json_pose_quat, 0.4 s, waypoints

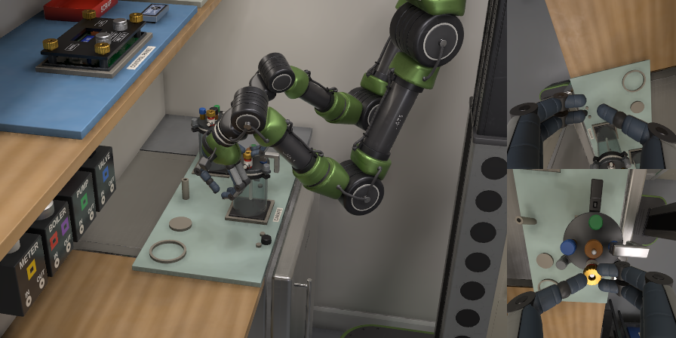R 486 133 208, -1 0 -100, -99 -16 1, 12, tips 0 -14 127, 12 15 131, -12 15 131. L 487 399 246, 0 0 -100, 95 -33 1, 13, tips 0 16 129, 12 -15 131, -12 -15 130. Base. Camera 124 1795 1117, 18 -85 -49, -98 -21 0
{"right": {"position": [0.486, 0.133, 0.208], "rotation": [0.002, 0.762, -0.647, -0.003], "gripper": 0.012, "thumb": [0.000, -0.014, 0.127], "index": [0.012, 0.015, 0.131], "middle": [-0.012, 0.015, 0.131]}, "left": {"position": [0.487, 0.399, 0.246], "rotation": [0.003, 0.814, 0.580, 0.001], "gripper": 0.013, "thumb": [0.000, 0.016, 0.129], "index": [0.012, -0.015, 0.131], "middle": [-0.012, -0.015, 0.130]}, "base": [0.000, 0.000, 0.000]}

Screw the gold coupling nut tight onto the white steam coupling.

{"right": {"position": [0.486, 0.134, 0.207], "rotation": [0.000, 0.434, -0.901, 0.001], "gripper": 0.000, "thumb": [0.000, -0.006, 0.124], "index": [0.012, 0.006, 0.126], "middle": [-0.012, 0.006, 0.126]}, "left": {"position": [0.487, 0.399, 0.247], "gripper": 0.014, "thumb": [0.000, 0.015, 0.129], "index": [0.012, -0.015, 0.130], "middle": [-0.012, -0.014, 0.130]}}
